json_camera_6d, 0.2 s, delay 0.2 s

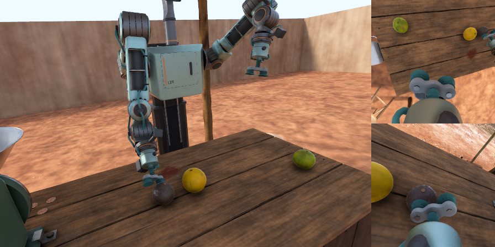R -88 174 559, 31 77 -56, -64 -26 -72, 0. L 252 -173 697, -12 98 13, -99 -11 -5, 40. Camera 397, -8 -94 -33
{"right": {"position": [-0.088, 0.174, 0.559], "rotation": [0.699, -0.582, -0.416, -0.643, -0.259, -0.720], "gripper": 0.000}, "left": {"position": [0.252, -0.173, 0.697], "rotation": [0.032, 0.131, -0.991, -0.993, -0.112, -0.047], "gripper": 0.040}}

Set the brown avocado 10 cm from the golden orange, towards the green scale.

{"right": {"position": [-0.089, 0.175, 0.558], "rotation": [0.699, -0.582, -0.415, -0.643, -0.259, -0.720], "gripper": 0.040}, "left": {"position": [0.252, -0.173, 0.697], "rotation": [0.032, 0.131, -0.991, -0.993, -0.112, -0.047], "gripper": 0.040}}
